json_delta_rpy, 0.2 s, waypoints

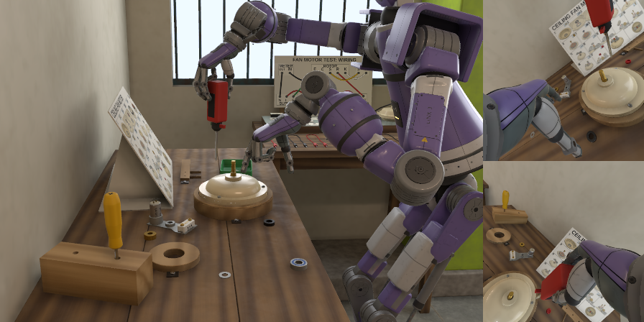R 539 -18 289, 0 2 -100, 97 26 0, 40, tips 13 12 124, 22 64 126, 6 70 126, -10 43 55. L 421 183 147, 3 0 -100, -100 1 -3, 67, tips 17 9 124, 15 -102 125, 6 -43 74, -10 -40 66. Base. Camera 574 1307 509, -8 -95 -29, -100 8 1

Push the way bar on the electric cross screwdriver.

{"right": {"position": {"x": -0.1, "y": -0.3, "z": 2.0}, "rotation": {"roll": 0.0, "pitch": 0.1, "yaw": -0.4}, "grip": 0.25, "thumb": {"thumb_x": 5.3, "thumb_y": 44.2, "thumb_z": -13.1}, "index": {"index_x": -2.0, "index_y": -24.1, "index_z": -10.0}, "middle": {"middle_x": -1.1, "middle_y": -20.5, "middle_z": -8.2}, "ring": {"ring_x": 0.0, "ring_y": 0.0, "ring_z": -0.1}}, "left": {"position": {"x": 0.8, "y": 0.1, "z": 0.9}, "rotation": {"roll": -0.2, "pitch": -0.1, "yaw": -0.1}, "grip": 0.75, "thumb": {"thumb_x": -1.6, "thumb_y": 3.4, "thumb_z": -0.3}, "index": {"index_x": 0.3, "index_y": -2.6, "index_z": -0.5}, "middle": {"middle_x": 0.0, "middle_y": -0.1, "middle_z": -0.8}, "ring": {"ring_x": 0.0, "ring_y": 0.2, "ring_z": -0.7}}, "base": {"forward": 0.1, "left": 0.1, "turn_left": 0.0}}
